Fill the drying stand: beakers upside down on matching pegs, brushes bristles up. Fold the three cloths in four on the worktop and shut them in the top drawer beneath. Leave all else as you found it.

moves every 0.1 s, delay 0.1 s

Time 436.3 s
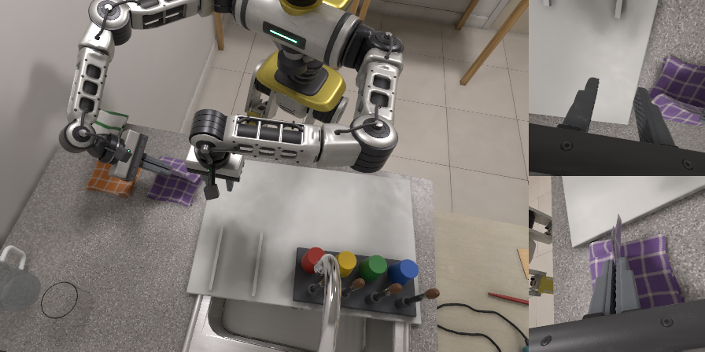C562 R446691354576565498477524406002e417638423 L479679340500600500402500522039e551629337

R497510491502500499500
R497510493502500499500
R498509495
R499508496
R500509497
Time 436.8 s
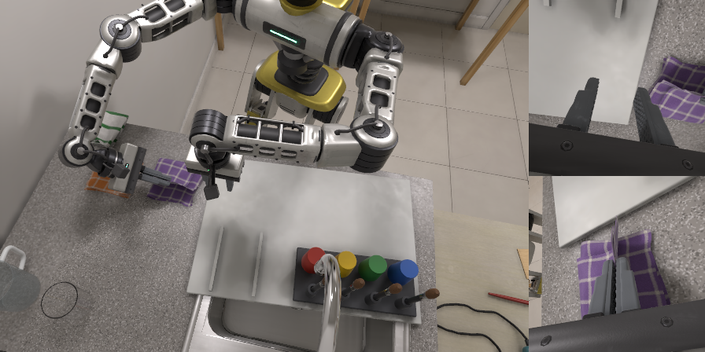C562 R445696350577564500477528407002e422644417 L479679340500600500402500522039e551629337

R499509498
R499508498
R499508498
R499507498
R500506498
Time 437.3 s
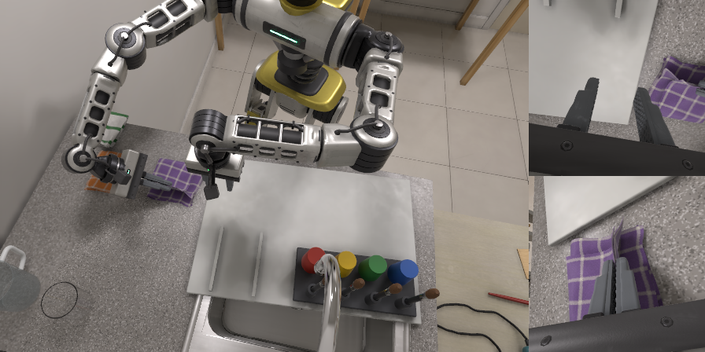C562 R444700349577564500477528407002e424647415 L479679340500600500402500522039e551629337

R500505498
hold
R499501500
hold
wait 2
R500500499500499501510
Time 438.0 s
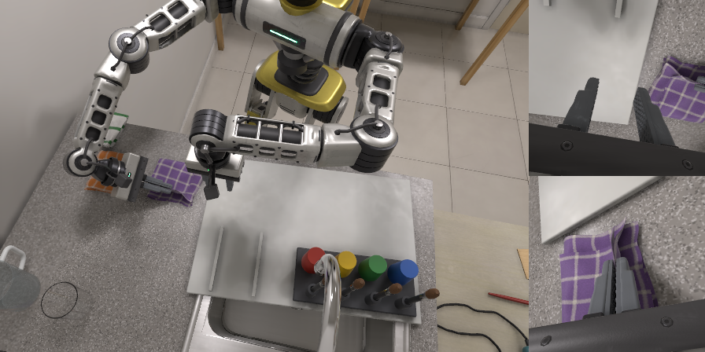C562 R444702348576564500477528407002e425648414 L479679340500600500402500522039e551629337

R500501498499499502508
R499501496498499503500
R499501495497499504508
R499501494496498505500
R499502494496498506508
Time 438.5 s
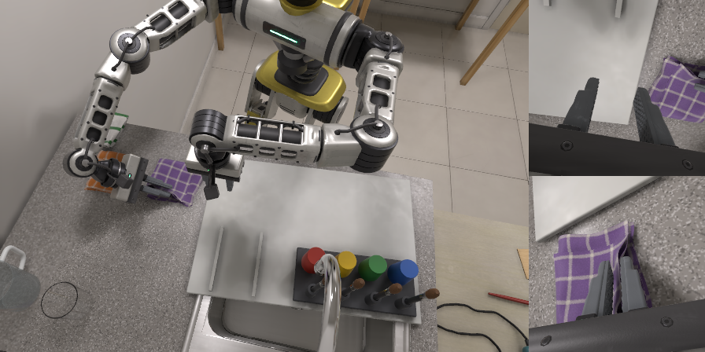C562 R444702347573568499478523405018e426647413 L479679340500600500402500522039e551629337

R498502493496499506500
R498501493495499506503
R498501492494499507500
R498501490493499508500
R498499490493499507500
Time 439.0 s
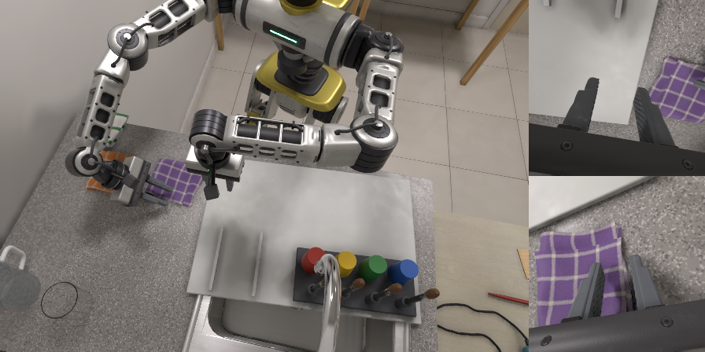C562 R443703342565576494478510403029e425644414 L479679340500600500402500522039e551629337

R497495491493500506506
R497491494496500504500
R499488496499500503504
R501487500500500505500
R502488506501500508503
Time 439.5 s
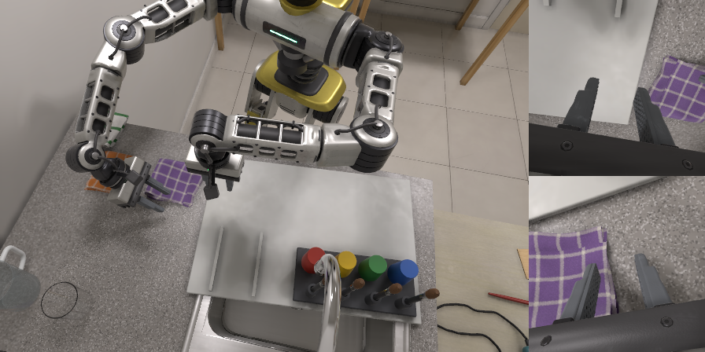C562 R443699339558581488478501402039e424638415 L479679340500600500402500522039e551629337

R502488513503500511500
R502490516504500513504
R503491517504500514500
R503491517504500514503e503469508
R503490517504500513500
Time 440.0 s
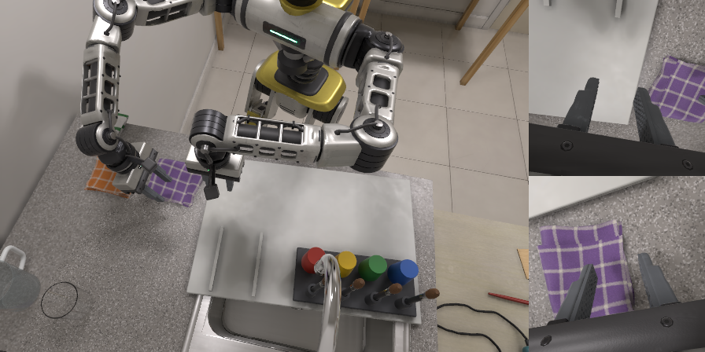C562 R444694346538592491478500402049e422623421 L479679340500600500402500522039e551629337

R502491515504500512500
R501493511503500509500e503486504
R501496508502500506500e502492502
R501498504501500503500e501496501
hold
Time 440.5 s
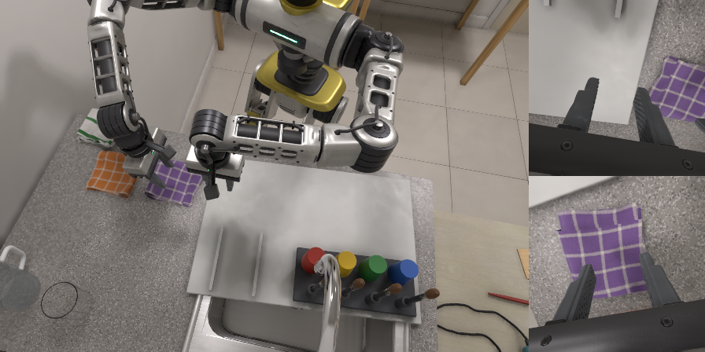C562 R444690353521598495478500402049e423615424 L479679340500600500402500522039e551629337

hold
hold
R500504501501500502504 L503500500
R500509502502500505510e501503497 L508499501
R499515504502500509500e501505495 L515499502
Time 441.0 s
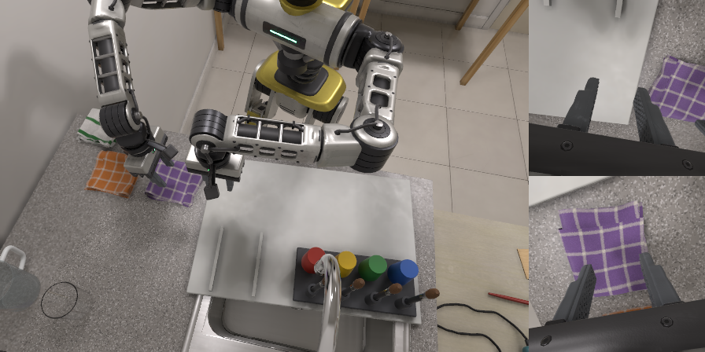C562 R444691353518598496478500402059e424616423 L480679340500600500402500522039e552629336

R499520505503500511503e502506493 L519499503
R499521505503500511500e504505491 L522498503
R499520503502499509500e503507492 L523498503
R499518502501500505500e499512495 L524498504
R500516501 L524498504
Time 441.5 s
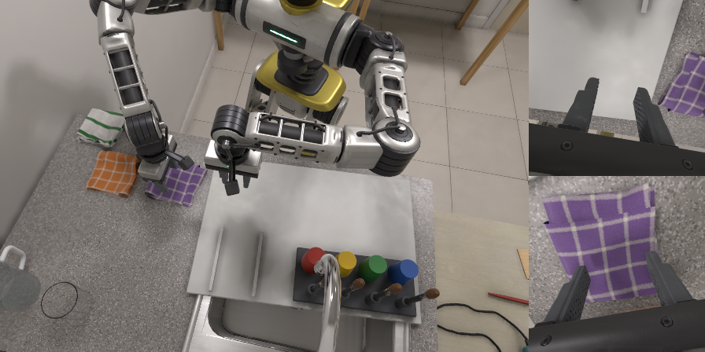C562 R444701355500600500479500402062e425620419 L491678342500600499402500522039e563629334

R500513501 L523498504
R500510500 L523499503
R500507500 L524499503
R500505500 L524498503
R501503502 L524498504
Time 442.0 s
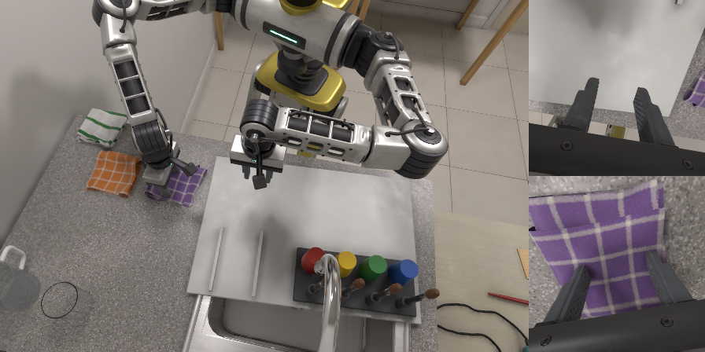C562 R444707355500600500478500402062e425623418 L504677345500600499402500522039e576629334

R502502505 L523498504
R503501511 L523499504
R505501517 L523499504
R507501521 L524498503
R508500523501500500500e492497514 L524498503
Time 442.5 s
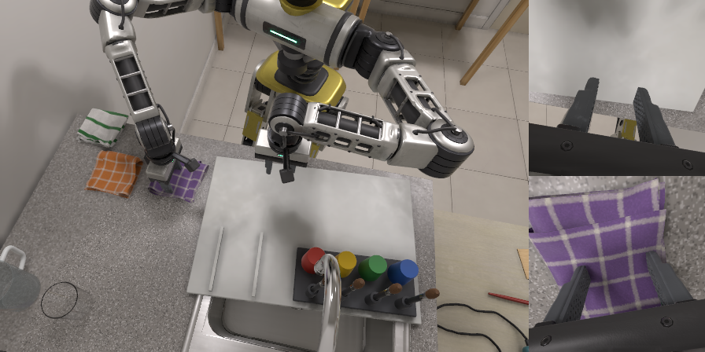C562 R445708361500600499478499402062e422621423 L516676348500600500402500522039e588630335

R508500523e490501515 L523498503e524499505
R508501523e491500515 L523498504e524498506
R507501523 L522498504
R507500523 L521499503
R508500523 L516499502
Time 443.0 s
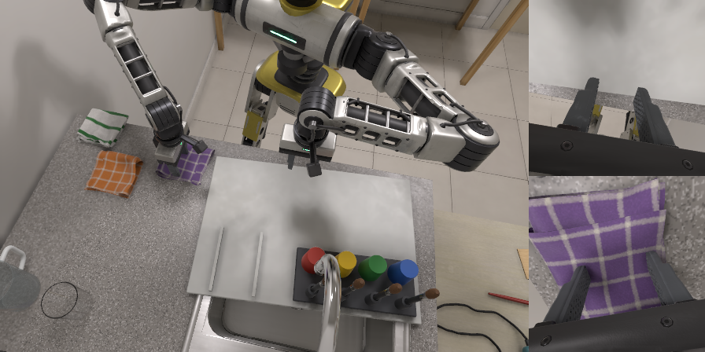C562 R449708373500600500478500402062e417619430 L529675350500600499402500522039e600631339

R508501522e492501514 L510500502
R506500519e491507513 L505500501
R505499516 L501500500
R503496510
R501490504
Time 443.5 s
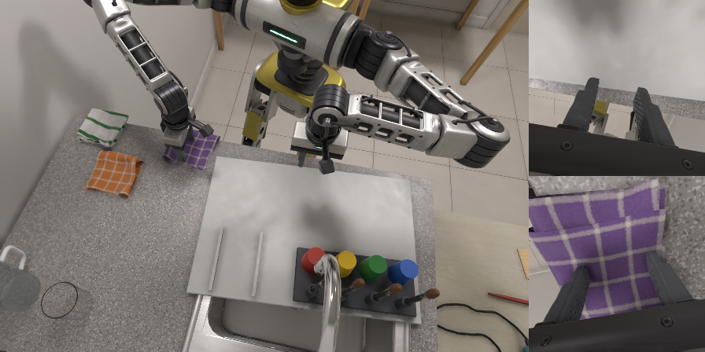C562 R452707384500600500478500402062e414620437 L533675351500600500402500522039e603631340

R501484501
R500481500
R500484500
R500489499
hold
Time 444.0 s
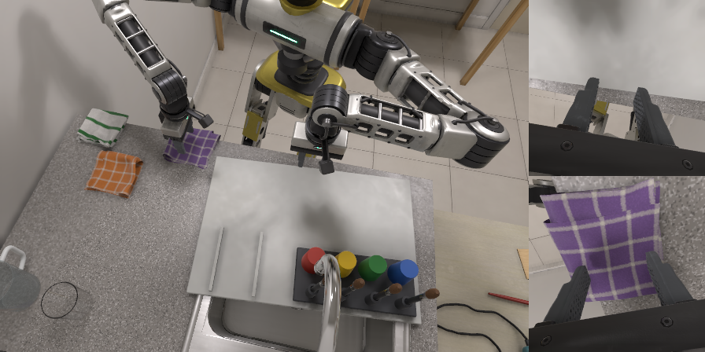C562 R452699384500600500478500402062e414617439 L533675351500600500402500522039e603631340

hold
R500500500
hold
R499500500
R495499498
R490498495
R482496490
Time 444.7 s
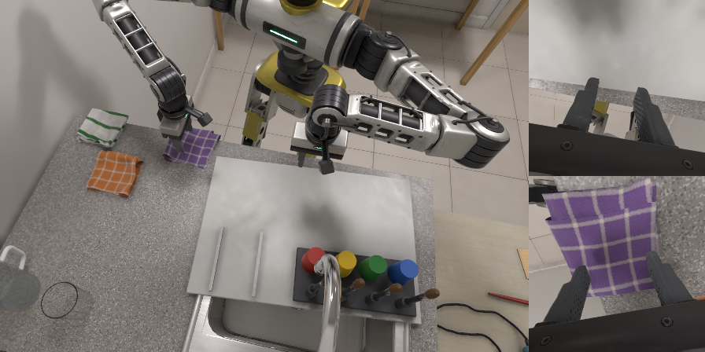C562 R450698384500600500478500402062e413617440 L533675351500600500402500522039e603631340

R474494487
R470493485
R469494485
R470496484
R471498484e502502494
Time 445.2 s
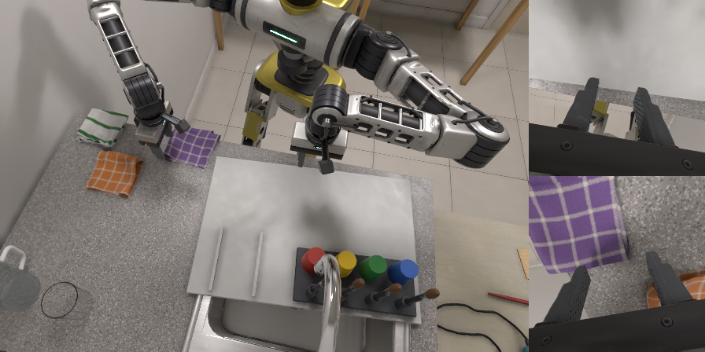C562 R436695375500600500478500402062e412620440 L532675351500600500402500522039e603631340

R472501484
R473503483
R474505483
R475506484
R478507485
